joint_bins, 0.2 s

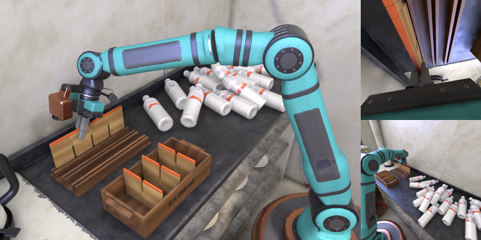R joints -13 21 83 26 66 -73, 865 272 107, 10 43 -90, -97 23 0, 5. Camera 265 850 676, 33 -76 -55, -91 -41 1

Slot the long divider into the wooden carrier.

127 124 118 126 140 135 0
